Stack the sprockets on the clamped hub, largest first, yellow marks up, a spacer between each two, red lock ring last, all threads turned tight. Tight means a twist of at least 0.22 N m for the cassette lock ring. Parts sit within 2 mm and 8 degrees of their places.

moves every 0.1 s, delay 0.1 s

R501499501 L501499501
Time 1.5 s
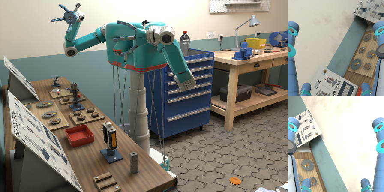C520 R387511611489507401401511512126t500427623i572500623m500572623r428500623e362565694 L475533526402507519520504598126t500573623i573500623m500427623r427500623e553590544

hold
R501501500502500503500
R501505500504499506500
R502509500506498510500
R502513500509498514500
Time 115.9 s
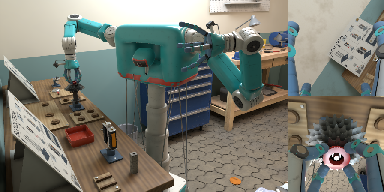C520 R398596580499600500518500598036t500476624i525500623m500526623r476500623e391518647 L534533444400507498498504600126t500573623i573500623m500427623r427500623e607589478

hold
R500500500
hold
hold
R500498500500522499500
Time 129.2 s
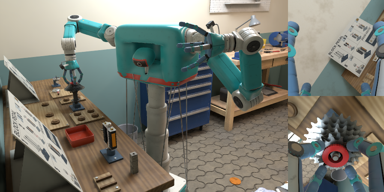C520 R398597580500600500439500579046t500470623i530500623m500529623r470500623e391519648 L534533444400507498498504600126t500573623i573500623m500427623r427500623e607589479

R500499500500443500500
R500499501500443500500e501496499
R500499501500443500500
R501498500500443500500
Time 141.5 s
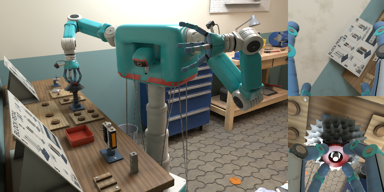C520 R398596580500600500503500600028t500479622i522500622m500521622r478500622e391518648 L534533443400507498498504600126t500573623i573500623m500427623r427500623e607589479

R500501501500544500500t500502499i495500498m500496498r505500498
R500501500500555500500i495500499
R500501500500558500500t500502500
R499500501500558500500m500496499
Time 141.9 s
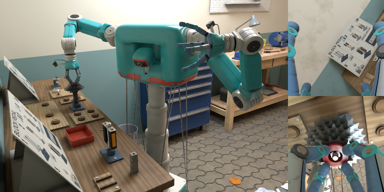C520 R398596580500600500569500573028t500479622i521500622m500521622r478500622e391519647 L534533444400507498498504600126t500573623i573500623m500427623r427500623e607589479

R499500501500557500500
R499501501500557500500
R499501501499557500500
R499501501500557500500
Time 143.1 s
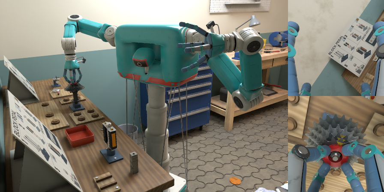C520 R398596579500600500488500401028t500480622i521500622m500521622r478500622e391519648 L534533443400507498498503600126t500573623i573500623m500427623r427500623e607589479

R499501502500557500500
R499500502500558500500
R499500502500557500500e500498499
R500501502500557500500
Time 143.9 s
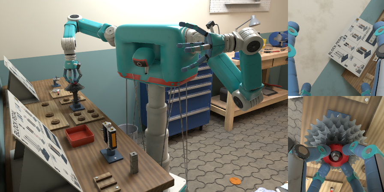C520 R398596580500600500402500522028t500480622i522500622m500521622r478500622e391519648 L534533443400507498498503600126t500573623i573500623m500427623r427500623e607589479

R500500501500557500500
R500500501500558500500
R500500501500553500500
R500500501500534500500
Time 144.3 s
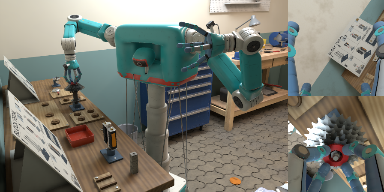C520 R398596580500600500449500586028t500480622i522500622m500521622r478500622e391519648 L534533444400507498498503600126t500573623i573500623m500427623r427500623e607589479

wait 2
R500500501500500500500
hold
Rt500499500i498500499m500499499r502500499
Rt500494500i504500500m500504500r496500500
Rt500491501i507500501m500508501r492500501
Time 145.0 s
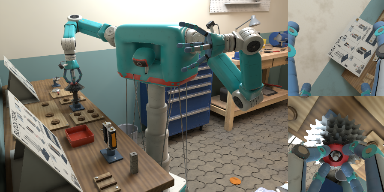C520 R398596580500600500459500591028t500479622i522500622m500521622r478500622e391519648 L534533443400507498498503600126t500573623i573500623m500427623r427500623e607589479

Rt500491501i508500501m500509501
Rt500494501m500506501
Rt500498500
Ri501500500
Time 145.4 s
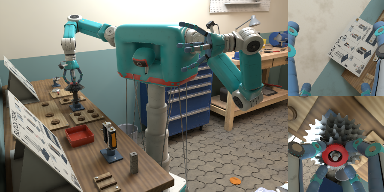C520 R398597580500600500459500591046t500470623i530500623m500529623r471500623e391519648 L534533444400507498498503600126t500573623i573500623m500427623r427500623e607589479

hold
hold
R500499500500497500500
R500499500500479500500
R500499500500459500500
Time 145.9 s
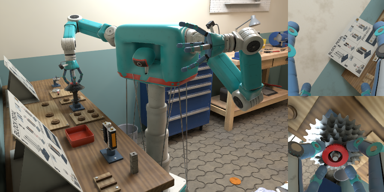C520 R398597580500600500448500585046t500470623i530500623m500529623r471500623e391519648 L534533444400507498498504600126t500573623i573500623m500427623r427500623e607589479

R500499501500449500500
R501499501500447500500
R501498500500448500500
R500498500500448500500
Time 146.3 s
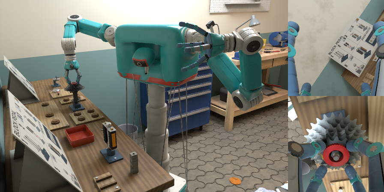C520 R398597580500600500403500526046t500470623i530500623m500529623r471500623e391519648 L534533444400507498498504600126t500573623i573500623m500427623r427500623e607589479

R500499500500447500500
R500499500500447500500
R500499500500447500500
R500499501500448500500e501496499
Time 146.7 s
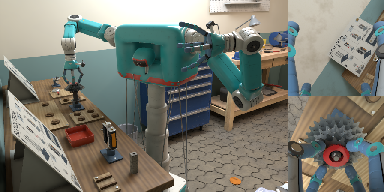C520 R398597580500600500413500450046t500470623i530500623m500529623r471500623e391519648 L534533444400507498498504600126t500573623i573500623m500427623r427500623e607589479

R500499501501447500500
R501498500500447501500
R501499501500447500500
R500499501501448500500
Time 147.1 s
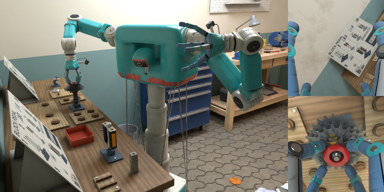C520 R398597580500600500473500404046t500470623i530500623m500529623r471500623e391518648 L534533443400507498498503600126t500573623i573500623m500427623r427500623e607589478

R500499500501448500500
R500499500500448500500
R500499500500447500500
R501499501500447500500
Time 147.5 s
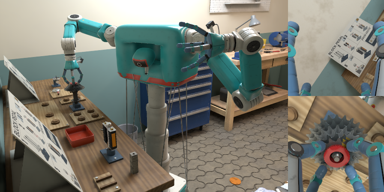C520 R398597580500600500548500413046t500470623i530500623m500529623r471500623e391518648 L534533443400507498498504600126t500573623i573500623m500427623r427500623e607589478

R501499501500448500500
R500499500500447500500
R500499500500447500500
R500499500500447501500
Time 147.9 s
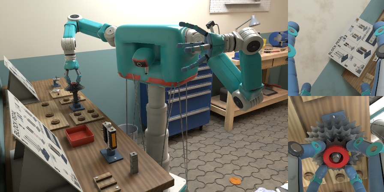C520 R398597580501600500596499471046t500470623i530500623m500529623r471500623e391519648 L534533444400507498498504600126t500573623i573500623m500427623r427500623e607589478

R500499500500447501500
R501499501500447500500
R501499501501448500500
R500498500501448500500
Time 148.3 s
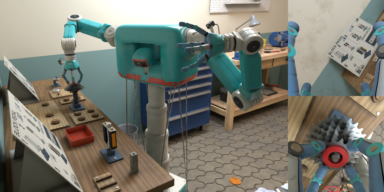C520 R398597580500600500588500547046t500470623i530500623m500529623r471500623e391519648 L534533444400507498498504600126t500573623i573500623m500427623r427500623e607589478

R500499500500447500500
R500499500500450500500
R500499501500469500500
R500499501500489500500
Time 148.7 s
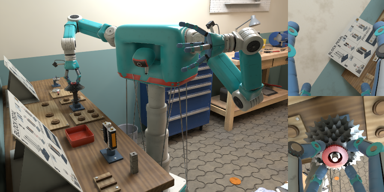C520 R398597580500600500542500591046t500470623i530500623m500529623r471500623e391519648 L534533444400507498498504600126t500573623i573500623m500427623r427500623e607589478

hold
R501499500
Rt500503500i496500500m500495500r504500500
Rt500509500i495500500r505500500
Rt500504500m500494500r505500500
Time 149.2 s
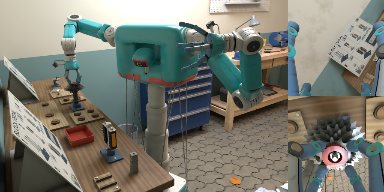C520 R398597580500600500540500591042t500472623i528500623m500528623r472500623e391519648 L534533444400507498498503600126t500573623i573500623m500427623r427500623e607589478

Rt500504500i495500500m500494500r505500500
Rt500499500i495500500r505500500
Rt500502499i497500499m500496498r504500498
Rt500506498i493500497m500492496r508500497
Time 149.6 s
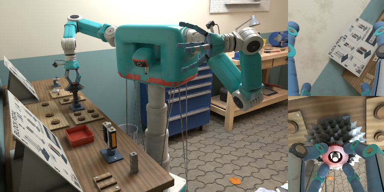C520 R398597580500600500540500591034t500475623i523500623m500523624r476500623e391519648 L534533444400507498498504600126t500573623i573500623m500427623r427500623e607589478

Ri494500497
Rt500505498i494500497m500493497r508500497
Rt500504499i493500497m500492497r508500497
Ri492500497m500491497r509500497
R500503500t500505498i491500496m500490496r511500496
R500505500500503500500t500506497i489500495m500488495r512500495
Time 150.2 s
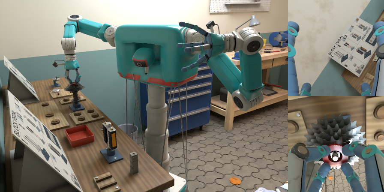C520 R398597580500600500541500591027t500480622i521500622m500520622r478500622e391519648 L534533444400507498498504600126t500573623i573500623m500427623r427500623e607589478

R499506500500521500500t500507497i488500495m500487494r513500494
R499506500500541500500t500508497i487500494m500486494r515500494
R499505500500551500500t500509496i485500493m500484493r516500493
R499505501499553500500m500483492r517500492
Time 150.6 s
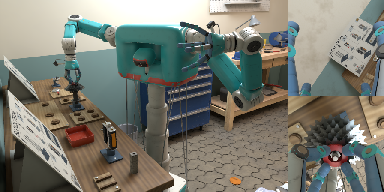C520 R398597580500600500579500561027t500480622i521500622m500520622r478500622e391519647 L534533444400507498498504600126t500573623i573500623m500427623r427500623e607589478

R499505501499553500500t500510495i484500492r518500492
R499505501500553500500
R498505501500554499500e499501497
R498505501500554500500e498500498
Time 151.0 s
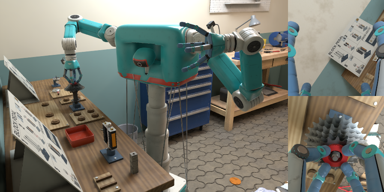C520 R398597580500600500599500489027t500480622i521500622m500520622r478500622e391519648 L534533444400507498498504600126t500573623i573500623m500427623r427500623e607590478

R498505501500554500500
R498505502500554500500
R498505502500553500500
R498505502500554500500
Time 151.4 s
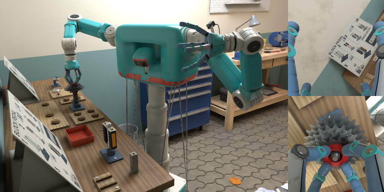C520 R398597579500600499563500422027t500480621i521500621m500520622r478500622e391519647 L534533443400507498498503600126t500573623i573500623m500427623r427500623e607589479

R499505502500554500500
R499505503500553500500
R499505503500554499500
R499505503500553499500
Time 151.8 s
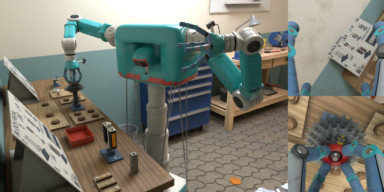C520 R398597579500600499490499401027t500480621i521500621m500520622r478500622e391519647 L534533443400507498498503600126t500573623i573500623m500427623r427500623e607589479

R499505503500553499500
R500505503500554499500
R500505503500554499500
R500505503500554499500
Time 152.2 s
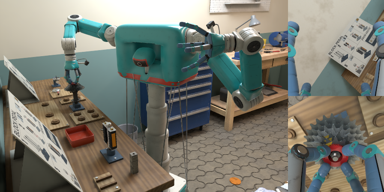C520 R398597579500600499423499436027t500480621i521500622m500520622r479500622e391519648 L534533443400507498498503600126t500573623i573500623m500427623r427500623e607589479

R500505502500554499500
R501505502500554499500
R501505502500554499500
R501505502500554499500
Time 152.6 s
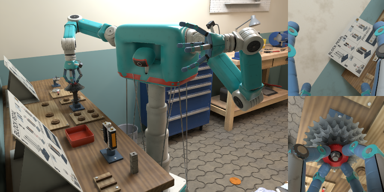C520 R398597580499600500400500507027t500480621i521500622m500520622r479500622e391519648 L534533444400507498498504600126t500573623i573500623m500427623r427500623e607589479

R501505502500554499500
R501505501500555499500
R501505501499556499500
R501505501499552500500
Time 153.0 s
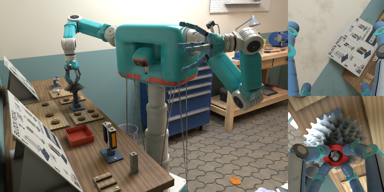C520 R398597580500600500434500575027t500479622i522500622m500520622r479500622e391519648 L534533444400507498498504600126t500573623i573500623m500427623r427500623e607589479

R500505500500533500500e499500498
hold
R500505500500504500500
hold
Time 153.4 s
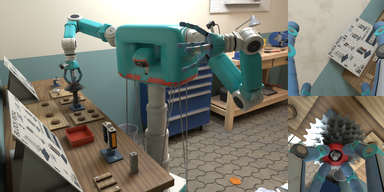C520 R398597580499600500457500590028t500479622i523500622m500520622r479500622e391518648 L534533444400507498498504600126t500573623i573500623m500427623r427500623e607589478

hold
R500502499r517500492
R500499499t500503498i491500496m500493496r508500496
R500495499t500489501i508500501m500510501r490500501
R500489499t500479501i520500501m500523501r478500501
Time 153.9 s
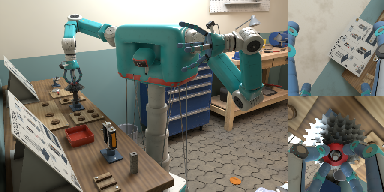C520 R398597580500600500457500590028t500478622i522500622m500519622r479500622e391518648 L534533444400507498498504600126t500573623i573500623m500427623r427500623e607590478

R500479500t500479502i523500502m500525502r476500502
R500472501i516500501r484500501
R500465501t500495500i507500500m500508500r493500500
R500462500
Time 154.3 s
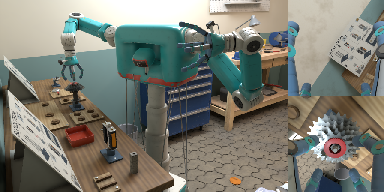C520 R398587580499600500458500591072t500457623i543500624m500542623r457500624e394513650 L534533444400507498498504600126t500573623i573500623m500427623r427500623e607589478

R500465500
R501473500500500499500
R500485500
hold
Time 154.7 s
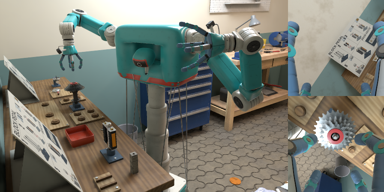C520 R398575580500600500458500591075t500456623i544500623m500544623r456500623e396510651 L534533444400507498498504600126t500573623i573500623m500427623r427500623e607589478

R500498500
hold
hold
hold
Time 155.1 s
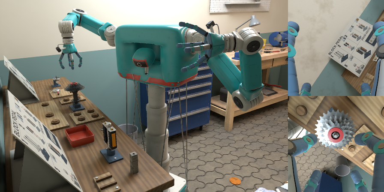C520 R398574580500600500458500591075t500456623i544500623m500544623r456500623e396510651 L534533444400507498498503600126t500573623i573500623m500427623r427500623e607589478

hold
hold
hold
hold
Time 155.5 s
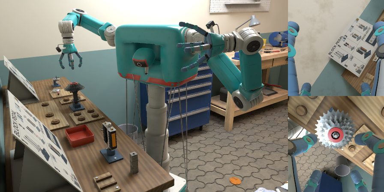C520 R398574580500600500458500591075t500456623i544500623m500544623r456500623e396510651 L534533444400507498498503600126t500573623i573500623m500427623r427500623e607589478

hold
hold
hold
hold
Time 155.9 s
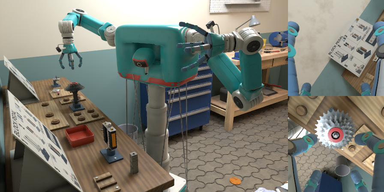C520 R398574580500600500458500591075t500456623i544500623m500544623r456500623e396510651 L534533444400507498498504600126t500573623i573500623m500427623r427500623e607589478

done
